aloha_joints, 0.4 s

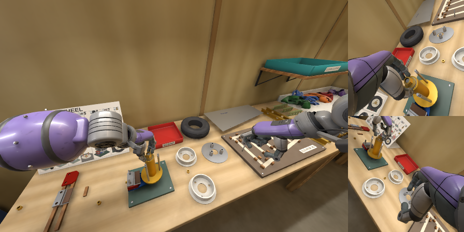R joints 92 84 -63 122 98 -61 -8, 419 -263 1068, 0 0 -100, 71 71 0, 20, tips 17 23 106, 17 71 107, 6 43 74, -10 40 66. L joints 103 54 -86 129 53 -70 59, 454 111 1007, -1 0 -100, -94 35 1, 28, tips 15 -25 124, 24 -68 125, 6 -69 125, -10 -40 65. Torso joints 465. Base. Head 1 33. Camera 160 2 1373, 84 2 -54, 2 -100 0
[1.805, 0.951, -1.509, 2.249, 0.931, -1.219, 1.038, 0.29, 0.015, -0.025, 0.124, 0.024, -0.068, 0.125, 0.006, -0.069, 0.125, -0.010, -0.040, 0.065, 1.607, 1.466, -1.097, 2.130, 1.704, -1.058, -0.148, 0.21, 0.017, 0.023, 0.106, 0.017, 0.071, 0.107, 0.006, 0.043, 0.074, -0.010, 0.040, 0.066, 0.465, 0.000, 0.000, 0.000, 0.020, 0.573]

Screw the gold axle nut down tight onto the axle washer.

[1.782, 0.840, -1.492, 2.280, 0.808, -1.517, 1.446, 0.29, 0.014, -0.025, 0.124, 0.024, -0.068, 0.125, 0.007, -0.069, 0.125, -0.010, -0.041, 0.065, 1.606, 1.466, -1.098, 2.129, 1.703, -1.057, -0.148, 0.21, 0.017, 0.023, 0.106, 0.016, 0.071, 0.107, 0.006, 0.043, 0.074, -0.010, 0.040, 0.065, 0.465, 0.000, 0.000, 0.000, 0.022, 0.570]
